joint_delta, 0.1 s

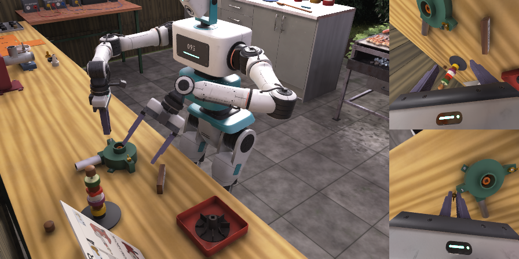R joints 88 15 -86 71 -93 93 -86, 537 -68 81, -1 0 -100, 61 79 0, 13. L joints 81 61 -76 115 -119 67 -79, 573 234 159, 63 -16 -76, -49 68 -55, 99. Torso joints 365. Base. Camera 1023 1011 792, -56 -63 -53, -75 66 0

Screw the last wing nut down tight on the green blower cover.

R507463499440502502360487 L480542504526464448495500
